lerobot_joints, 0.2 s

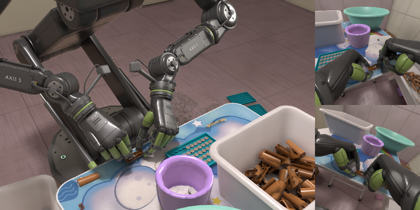R joints -29 40 -14 125 0 -35 58, 333 -210 25, 23 33 -92, 97 -12 20, 0, tips 21 44 80, 17 48 125, 6 44 74, -10 40 66, -22 38 59. L joints 36 13 -88 95 1 -46 100, 342 -168 14, -13 -59 -80, -98 22 0, 5, tips 16 -33 124, 16 -61 125, 6 -44 66, -10 -41 59, -22 -40 53. Torso joints 235. Camera 827 -602 624, -57 57 -59, 71 71 0
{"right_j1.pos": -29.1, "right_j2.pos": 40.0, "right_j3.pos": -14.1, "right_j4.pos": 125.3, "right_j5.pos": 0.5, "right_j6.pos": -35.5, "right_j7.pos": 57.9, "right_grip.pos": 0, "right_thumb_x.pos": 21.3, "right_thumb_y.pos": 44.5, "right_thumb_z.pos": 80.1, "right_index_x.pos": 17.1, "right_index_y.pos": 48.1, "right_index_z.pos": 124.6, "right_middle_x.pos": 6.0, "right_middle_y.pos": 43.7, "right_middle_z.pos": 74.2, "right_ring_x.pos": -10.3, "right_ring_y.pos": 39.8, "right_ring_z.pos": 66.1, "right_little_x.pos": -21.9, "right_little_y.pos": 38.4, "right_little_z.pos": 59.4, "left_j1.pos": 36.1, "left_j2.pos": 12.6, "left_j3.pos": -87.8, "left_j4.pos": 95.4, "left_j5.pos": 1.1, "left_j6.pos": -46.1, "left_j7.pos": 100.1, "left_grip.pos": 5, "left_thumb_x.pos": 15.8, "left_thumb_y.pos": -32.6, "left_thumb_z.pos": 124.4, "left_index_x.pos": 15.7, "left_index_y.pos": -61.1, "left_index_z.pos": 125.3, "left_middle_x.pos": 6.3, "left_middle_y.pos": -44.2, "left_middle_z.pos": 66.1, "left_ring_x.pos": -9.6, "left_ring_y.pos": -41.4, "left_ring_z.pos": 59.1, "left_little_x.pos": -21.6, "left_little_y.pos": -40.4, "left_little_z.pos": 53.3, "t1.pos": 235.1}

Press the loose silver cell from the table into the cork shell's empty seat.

{"right_j1.pos": -29.1, "right_j2.pos": 39.3, "right_j3.pos": -14.5, "right_j4.pos": 124.7, "right_j5.pos": 0.0, "right_j6.pos": -35.1, "right_j7.pos": 57.7, "right_grip.pos": 0, "right_thumb_x.pos": 21.2, "right_thumb_y.pos": 44.6, "right_thumb_z.pos": 80.2, "right_index_x.pos": 17.1, "right_index_y.pos": 48.6, "right_index_z.pos": 124.7, "right_middle_x.pos": 6.1, "right_middle_y.pos": 43.1, "right_middle_z.pos": 74.4, "right_ring_x.pos": -10.3, "right_ring_y.pos": 39.8, "right_ring_z.pos": 66.7, "right_little_x.pos": -21.8, "right_little_y.pos": 38.4, "right_little_z.pos": 59.4, "left_j1.pos": 36.0, "left_j2.pos": 12.5, "left_j3.pos": -87.8, "left_j4.pos": 95.1, "left_j5.pos": 0.9, "left_j6.pos": -46.0, "left_j7.pos": 100.2, "left_grip.pos": 0, "left_thumb_x.pos": 16.8, "left_thumb_y.pos": -38.6, "left_thumb_z.pos": 123.4, "left_index_x.pos": 16.4, "left_index_y.pos": -55.8, "left_index_z.pos": 123.9, "left_middle_x.pos": 6.2, "left_middle_y.pos": -44.2, "left_middle_z.pos": 65.9, "left_ring_x.pos": -9.8, "left_ring_y.pos": -40.8, "left_ring_z.pos": 59.9, "left_little_x.pos": -21.3, "left_little_y.pos": -40.4, "left_little_z.pos": 53.1, "t1.pos": 235.0}
